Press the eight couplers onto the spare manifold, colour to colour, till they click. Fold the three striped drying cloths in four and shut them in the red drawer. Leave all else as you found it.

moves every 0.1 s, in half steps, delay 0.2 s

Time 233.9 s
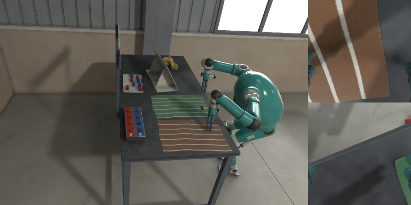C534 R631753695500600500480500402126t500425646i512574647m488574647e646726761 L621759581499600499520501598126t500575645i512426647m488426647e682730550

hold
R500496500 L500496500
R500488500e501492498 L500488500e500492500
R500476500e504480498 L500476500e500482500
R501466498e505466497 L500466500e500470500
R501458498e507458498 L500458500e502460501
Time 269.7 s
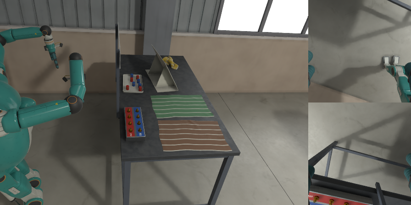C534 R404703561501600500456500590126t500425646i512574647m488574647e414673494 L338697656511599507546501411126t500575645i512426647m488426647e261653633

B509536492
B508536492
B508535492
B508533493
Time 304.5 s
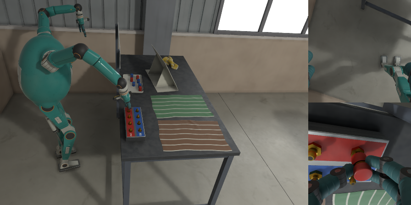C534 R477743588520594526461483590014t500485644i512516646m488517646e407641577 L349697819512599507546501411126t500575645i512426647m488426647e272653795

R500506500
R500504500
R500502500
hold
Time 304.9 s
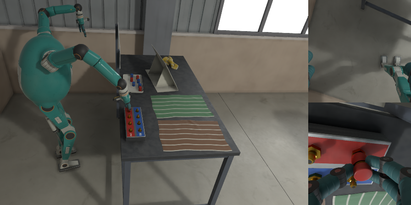C534 R477745589520594526461483591014t500485644i512516646m488517646e408642577 L349697819512599507546501411126t500575645i512426647m488426647e272653795

hold
R500504500
R500510500
R500512500
R500514500
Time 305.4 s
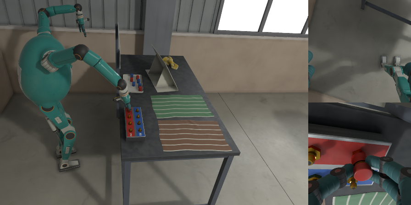C534 R477745589520594526461483590014t500485644i512516646m488517646e408643577 L349697819512599507546501411126t500575645i512426647m488426647e272653795

R500518498
R500518498
R500520498
hold
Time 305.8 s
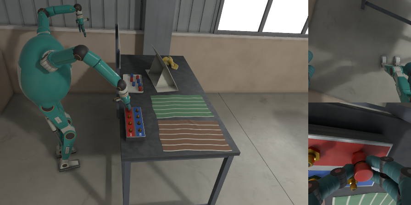C534 R477746589521594526461484590014t500486643i512517646m488517646e408643577 L348697819512599507546501411126t500575645i512426647m488426647e271653795

R500520500
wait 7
R502510500
R500516500
R500520500
hold
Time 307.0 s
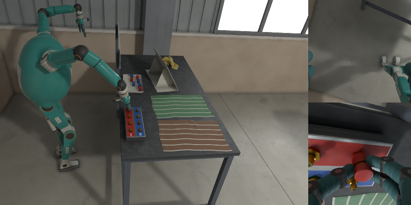C534 R477746589520594526461483590014t500486643i512517646m488517646e408643577 L348697819511599507546501411126t500575645i512426647m488426647e272653795

hold
hold
hold
R500518500
R500516500
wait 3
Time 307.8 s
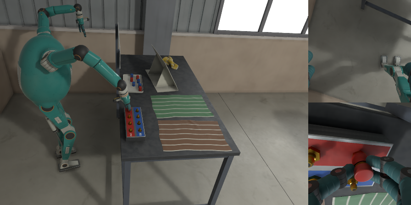C534 R477746589521594526461483590014t500486643i512517646m488517646e408643577 L348697819512599507546501411126t500575645i512426647m488426647e272653795

hold
hold
hold
R500514500
hold
hold
hold
hold
hold
hold
R500512500
hold
hold
hold
hold
hold
hold
R500510500
hold
hold
hold
hold
hold
hold
R500508500
hold
hold
hold
hold
hold
R500506500
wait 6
R500504500
hold
hold
hold
hold
hold
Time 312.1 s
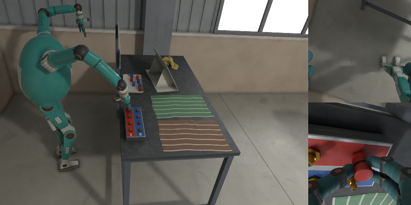C534 R477746589520594526461483590014t500486643i512517646m488517646e408643577 L349697819512599507546501411126t500575645i512426647m488426647e272653795

hold
R500500500
R500498500
R500498500
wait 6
R500496500
hold
hold
hold
hold
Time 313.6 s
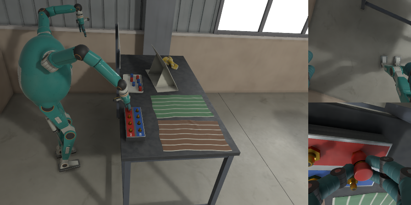C534 R477746589520594526461483590014t500486644i512516646m488517646e408642577 L349697819512599507546501411126t500575645i512426647m488426647e272653795

hold
hold
hold
hold
R500500500
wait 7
Rt500518491i500486494m500485494
Rt500505498i500496499m500495499
Rt500499500i500501500m500501500
Rt500498500i500502500m500502500
Rt500497500i500503500m500503500
Rt500496500i500504500m500504500
Rt500491501i500508500m500508500
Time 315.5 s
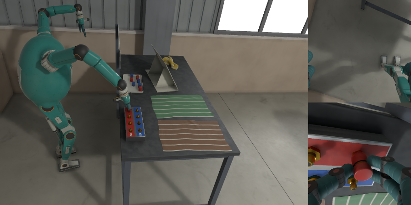C534 R477745589520594526461483590020t500483644i512519646m488520647e408643577 L349697819511599507546501411126t500575645i512426647m488426647e272653795

Ri500508500m500506500
Rt500494501i500505500
Rt500497501
hold
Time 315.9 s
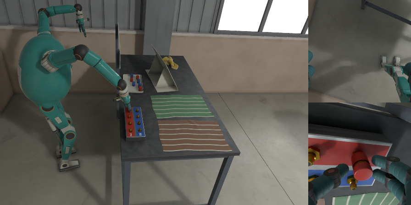C534 R477745589520594526461483590035t500474645i512527646m488526647e408643577 L349697819511599507546501411126t500575645i512426647m488426647e272653795

hold
R498488498t500499500
R497474495
R493464487498500498500
R489462480495502495500
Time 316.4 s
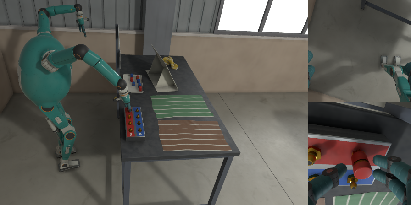C534 R477743588520594526461483590037t500473645i512527646m488527647e407641577 L349697819511599507546501411126t500575645i512426647m488426647e272653795

R485466471488506492500e467464491
R484474465483508489500e466462495
R487482468483508489500e474468504
R488488476488506492500e483476506
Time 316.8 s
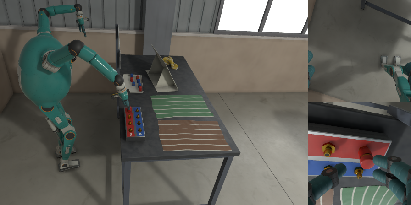C534 R474736582526595518464493593037t500472645i512527646m488527647e400634575 L349697819511599507546501411126t500575645i512426647m488426647e271652794

R495494487493504495500e491488504 Le500504502
R499498496e497496503
Re500500502 Le500504502
hold
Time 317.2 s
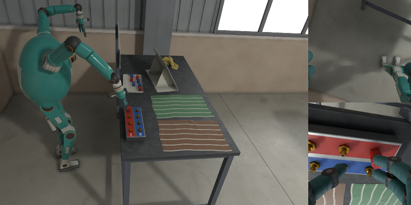C534 R473734578531595511466500594037t500472645i512527646m488527647e398630576 L349697819511599507546501411126t500575645i512426647m488426647e272653795

hold
B500500499
B503501492
B509504480
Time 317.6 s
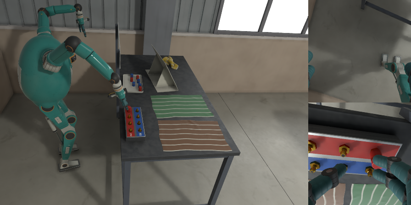C534 R473734578531595511466500594037t500472645i512527646m488527647e398630576 L349697819511599507546501411126t500575645i512426647m488426647e272652795

B516506465
B522508451
B527510441
B530511433
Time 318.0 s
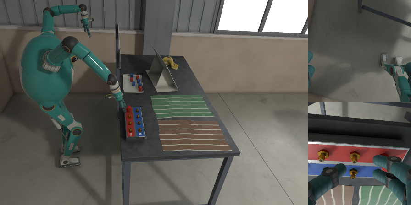C534 R468734569532595508476500597037t500472645i512527646m488527647e393630574 L368697820512599506537501407126t500575645i512426647m488426647e289652803

B532511428
B532511427
B531511430
B529510435
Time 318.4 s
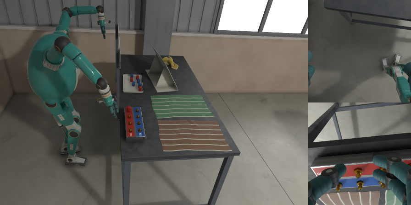C534 R454734550533595501497500600037t500472645i512527646m488527647e382630571 L409697817513599503516501401126t500575645i512426647m488426647e328652817

B525509443
B520507454
B514505467
B508503481
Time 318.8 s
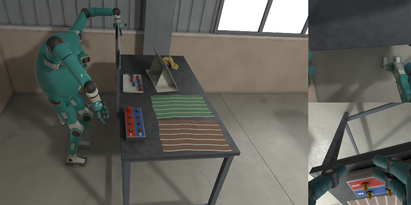C534 R440734537532595496514500599037t500472645i512527646m488527647e373630570 L443697808513599501499501400126t500575645i512426647m488426647e362652822

hold
hold
hold
hold
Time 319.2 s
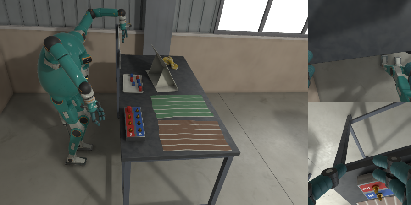C534 R437734535532595495517500598037t500472645i512527646m488527647e371630570 L448697805513599500496501400126t500575645i512426647m488426647e369652822

hold
hold
hold
hold
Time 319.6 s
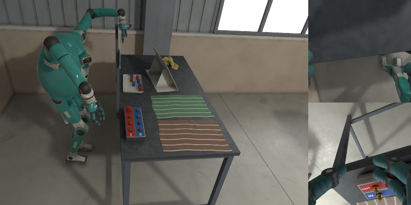C534 R437734535532595494517500598037t500472645i512527646m488527647e371630570 L448697805513599500496501400126t500575645i512426647m488426647e369652822

hold
R504500502500498497500
R513500505502496493500
R521500508502496487500
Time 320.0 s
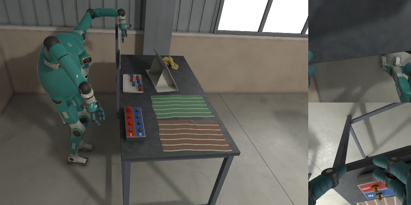C534 R437734535533594495517500599037t500472645i512527646m488527647e371631569 L448697805513599500496501400126t500575645i512426647m488426647e369652822

R531500510502494482500e486512485
R538498511502492476500e485516481
R545494513503492470500e477522475
R550490513500492467500e472528469
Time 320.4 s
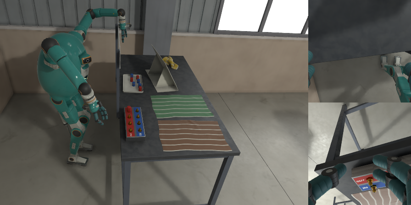C534 R444734537545589498512496599037t500472645i512527646m488527647e368633566 L448697805513599500496501400126t500575645i512426647m488426647e369653822

R552488512497494464500e469536466
R553484511496498463500e468542465
R553480508495500462500e469550463
R551480505493502463500
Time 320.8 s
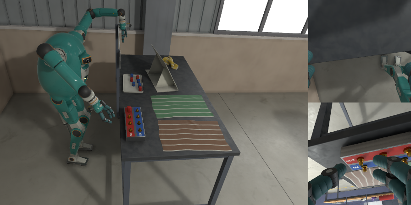C534 R456731540566575499506495600037t500472645i512527646m488527647e362641559 L448697805513599500496501400126t500575645i512426647m488426647e369652822

R545484502490506468500
R540490502490510474500e475570466
R531498504490512480500e476580468 Le499496499
R525504507491514487500e480588469
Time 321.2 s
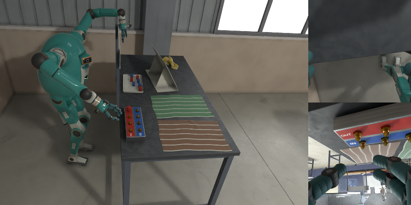C534 R466727541582557492509500600037t500472645i512527646m488527647e356653552 L448697805513599500496501400126t500575645i512426647m488426647e369653822

R520508506492518497500e487588477
R508512503494522508500e496578484
R494516503496522517500e499566490
R480518505499520523500e500560494
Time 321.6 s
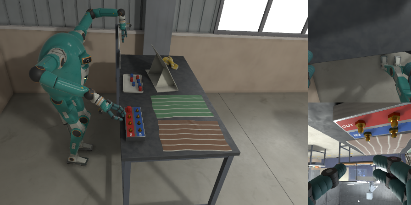C534 R471729541582553478523505597037t500472645i512527646m488527647e353671547 L448697805513599500496501400126t500575645i512426647m488426647e369653822

R470524514502516528500e502558496
R464526525504508534500e504556499
R457526536507502537500e507554502
R454524545508496539500e508550503
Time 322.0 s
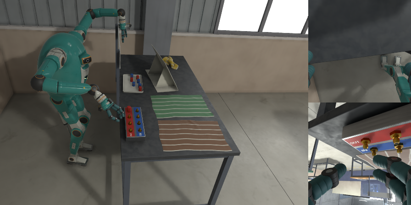C534 R465734544566569470532510594037t500472645i512527646m488527647e353684546 L448697805513599500496501400126t500575645i512426647m488426647e369653822

R451522550511488539500e510548505
R450518552513482537500e508544506
R451512553513480535500e510540507
R453508552510478532500e510538507 Le499496499
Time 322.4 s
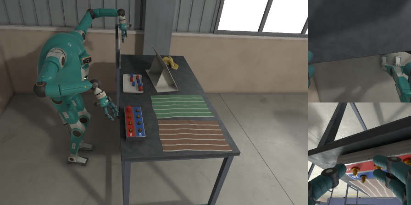C534 R454739555547586481522510597037t500472645i512527646m488527647e355694547 L448697805513599500496501400126t500575645i512426647m488426647e369653822

R456504546510478529500e510532507
R459502541510478523500e508528506 Le501504501
R463498534509480519500e507524507
R471500527506482516500e508520506 Le503508503
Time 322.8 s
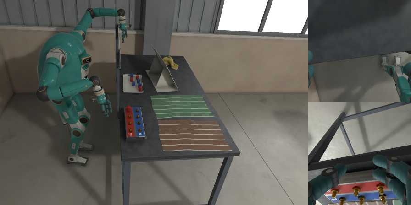C534 R444740566530595494504505600037t500472645i512527646m488527647e356701548 L448697805513599500496501400126t500575645i512426647m488426647e369651822

R479496519505486512500e507514505
R485500514505490509500e506510503
R493498507e501504501
R497500503501498501500
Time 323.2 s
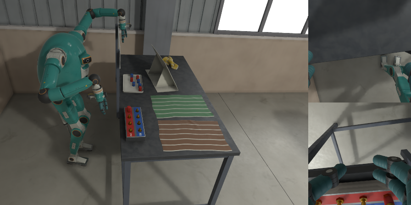C534 R438740571522598501492500600037t500472645i512527646m488527647e358705549 L448697805513599500496501400126t500575645i512426647m488426647e369652822

hold
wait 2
E504501
E523508
E554519
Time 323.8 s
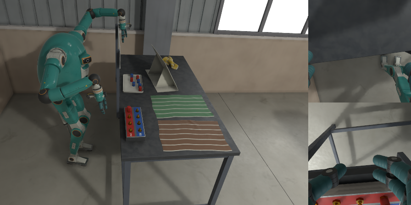C534 R438740571521598502491500600037t500472645i512527646m488527647e358705550 L448697805513599500496501400126t500575645i512426647m488426647e369652822

E587531
E610539
E616541
E603536
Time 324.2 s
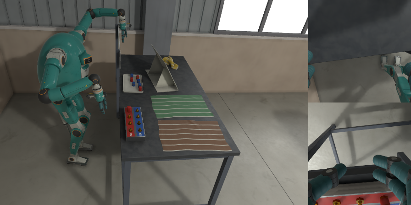C534 R438740571521598502491500600037t500472645i512527646m488527647e358705550 L448697805513599500496501400126t500575645i512426647m488426647e369652822

E574526
hold
hold
hold
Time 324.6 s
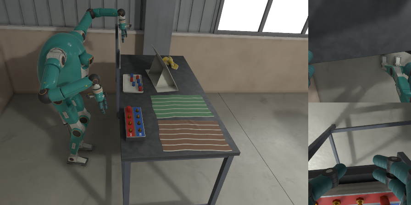C534 R438740571521598502491500600037t500472645i512527646m488527647e358705550 L448697805513599500496501400126t500575645i512426647m488426647e369652822

hold
hold
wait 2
R501502516
R502504534498500502500
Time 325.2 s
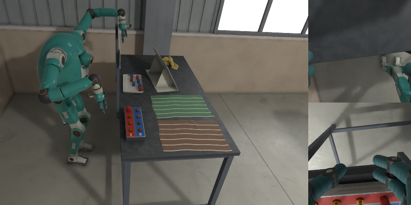C534 R438740571521598502491500600037t500472645i512527646m488527647e358705550 L448697805513599500496501400126t500575645i512426647m488426647e369652822

R503508554
R503510568500500502500e530488501
R501510574500500502500e534488502 Le500502502
R499508574
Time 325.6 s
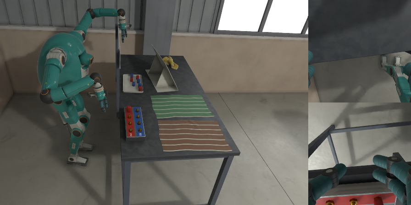C534 R438741580520598501491500600037t500472645i512527646m488527647e362705550 L448697805513599500496501400126t500575645i512426647m488426647e369653822

R495508574e539510512
R493510574e538498508
R491508574e541502512 Le500498500
R491506574e545514518
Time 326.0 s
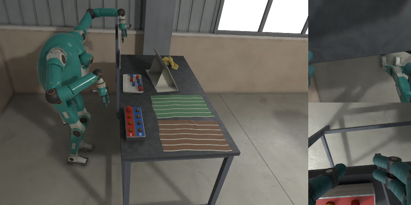C534 R438743596519598501492501600037t500472645i512527646m488527647e371705552 L448697805513599500496501400126t500575645i512426647m488426647e369654822

R491506572e549506520
R491508574e553502522 Le500496498
R493506574e557498523
R495506574e559502529 Le500498500
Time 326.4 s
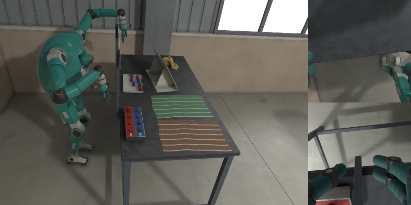C534 R436744613519598501491501600037t500472645i512527646m488527647e382706556 L448697805513599500496501400126t500575645i512426647m488426647e369653822

R503506572502498498500e560498533
R511504570502496496500e558502537 Le496490496
R521506567502494494500
R529502567502492490500
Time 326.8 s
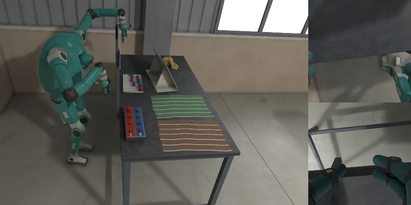C534 R436746629521598502491500600037t500472645i512527646m488527647e395706563 L448697805513599500496501400126t500575645i512426647m488426647e369653822

R533502567502492490500
R535502566504492490500
R535504564503492488500
R537504562501490488500
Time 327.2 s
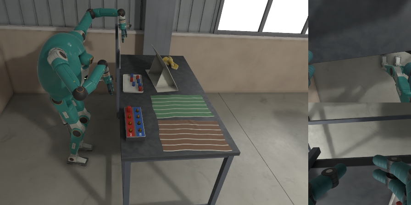C534 R443746643527596504485500599037t500472645i512527646m488527647e406711574 L448697805513599500496501400126t500575645i512426647m488426647e369652822

R545502554502484492500
R550500546502478494500
R556500537502474496500
R562500533504470498500
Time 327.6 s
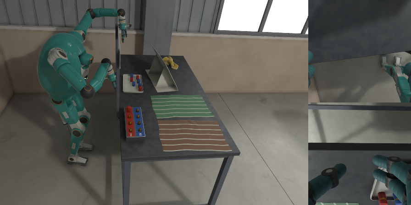C534 R452747656533594508475501597037t500472645i512527646m488527647e413712583 L448697805513599500496501400126t500575645i512426647m488426647e369652822

R564500531504468498500
R563500529502470498500
R561500529502470498500e520502533
R563500529502470496500e518504535 Le500502500
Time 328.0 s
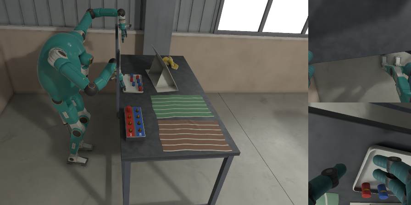C534 R465747663531593516455500589037t500472645i512527646m488527647e417709588 L448697805513599500496501400126t500575645i512426647m488426647e369652822

R564502531502470498500
R564498531502470496500
R564500531502470496500
R561500529502470498500
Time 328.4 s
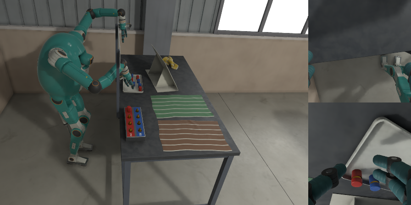C534 R479747670528593524436500577037t500472645i512527646m488527647e422708597 L448697805513599500496501400126t500575645i512426647m488426647e369652822

R549500524502476498500
R535500516502482498500
R518500509
R506500502500498498500
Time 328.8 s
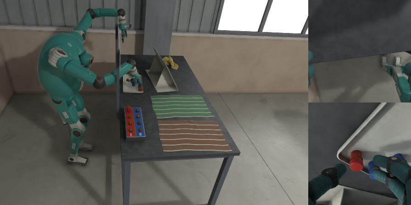C534 R491747676524592530422500563037t500472645i512527646m488527647e427705605 L448697805513599500496501400126t500575645i512426647m488426647e369652822

R500500500
hold
hold
R502506500
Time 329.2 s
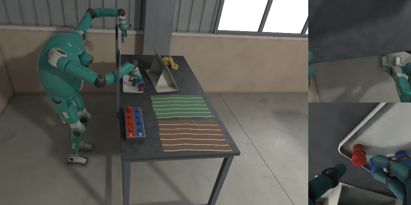C534 R492747676524592531420500561037t500472645i512527646m488527647e427705606 L448697805513599500496501400126t500575645i512426647m488426647e369652822

R504512502
R504520504
R506524504
R508526504
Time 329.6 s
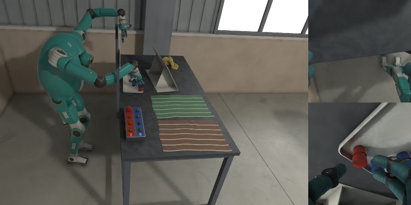C534 R493750677524592531420500561037t500472645i512527646m488527647e427706607 L448697805513599500496501400126t500575645i512426647m488426647e369652822

R506526506
R504522506
R504514506
R502508502
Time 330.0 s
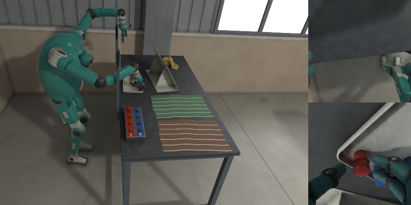C534 R494755678524592531420500561037t500472645i512527646m488527647e427708609 L448697805513599500496501400126t500575645i512426647m488426647e369652822

hold
R500500500
hold
hold
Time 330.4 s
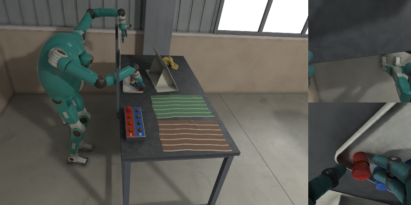C534 R495756678524592531420500561037t500472645i512527646m488527647e426708609 L448697805513599500496501400126t500575645i512426647m488426647e369652822

hold
Rt500505500i500496500m500494500
hold
Rt500505500i500496500
Rt500505500i500496500m500494500
Rt500505500i500496500m500494500
